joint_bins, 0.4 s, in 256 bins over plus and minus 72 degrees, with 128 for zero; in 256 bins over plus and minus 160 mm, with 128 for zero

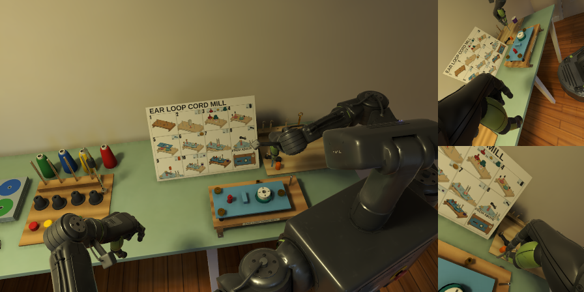R joints 89 32 -91 124 50 -107 112, 444 -110 943, 8 -3 -100, 90 -43 8, 0, tips 15 41 125, 16 54 126, 7 45 63, -10 43 56, -22 42 51. L joints 77 99 -69 102 127 -80 -62, 332 432 996, -1 -1 -100, -40 92 0, 25, tips 15 -19 125, 15 -74 125, 7 -44 74, -10 -40 66, -21 -39 60. Torso joints 381. Base. Camera -144 405 1770, 63 -32 -71, -48 -88 -3

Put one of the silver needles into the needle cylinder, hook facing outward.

151 104 113 135 155 128 165 0 128 128 128 128 128 128 128 128 128 128 128 128 128 128 128 128 128 129 128 128 127 129 66 128 128 128 128 128 128 128 128 128 128 128 128 128 128 128 126 128 128 128
